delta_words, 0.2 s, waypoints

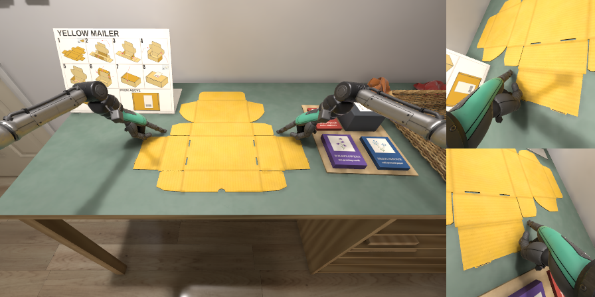R 276 489 481, 16 97 -17, -68 23 69, 0, tips 30 83 87, 27 141 101, 6 40 64, -9 31 66, -16 29 83. L -292 490 480, -18 97 -18, -68 -25 -69, 0, tips 30 -83 87, 26 -145 95, 5 -40 64, -10 -38 58, -16 -28 74. Base. Head 0 41. Camera 1318, 0 73 68, 100 0 0

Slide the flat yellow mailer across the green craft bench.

R down 4 away 1 tipnear 1 tipright 1t500500500i499503496m500501499r500502497l504500497 L down 2 away 1 tipaway 0t500500500i501496496m500500500r500500500l501500497 B500500500
